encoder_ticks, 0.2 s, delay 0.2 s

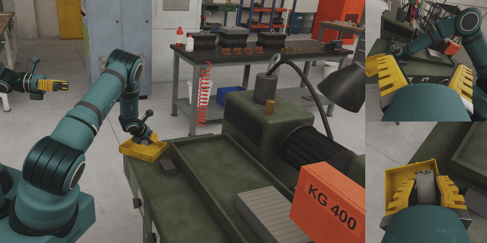R joints -13 62 -7 94 46 -29 139, 707 -79 57, 73 -7 -68, -10 -99 0, 32. L joints -2 5 -18 145 89 67 42, 406 100 355, 43 -90 -7, -85 -43 31, 87. Torso joints 118. Camera -409 -683 732, 84 34 -42, 39 -92 5
1902,2755,1967,3119,2568,1715,3624,32,2025,2110,1846,3695,3066,2806,2525,87,118

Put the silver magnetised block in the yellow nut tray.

1885,2831,1978,3032,2578,1737,3590,23,2025,2109,1846,3696,3065,2806,2524,87,118
